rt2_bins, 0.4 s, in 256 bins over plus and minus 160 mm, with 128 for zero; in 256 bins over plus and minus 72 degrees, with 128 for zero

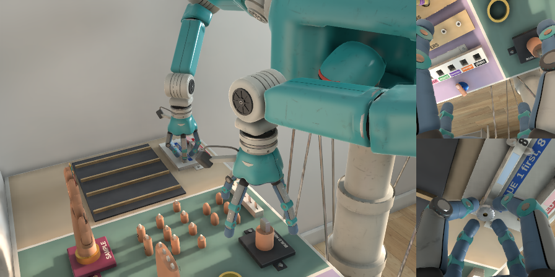R 98 -514 38, 1 0 -100, -77 64 -1, 25, tips 0 -19 123, 20 0 124, 0 19 124, -19 0 123. L 350 -46 211, 0 0 -100, 0 -100 0, 126, tips 0 73 123, 73 0 123, 0 -73 123, -73 0 123. Base. Camera 817 310 666, -62 -62 -47, -69 72 -4

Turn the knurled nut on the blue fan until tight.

0 128 128 127 128 128 200 203 128 128 128 128 128 128 128 128 128 128 128 128 128 128 128 128 128 128 0 128 128 128 128 128 128 128 128 128 128 128 128 128 128 128
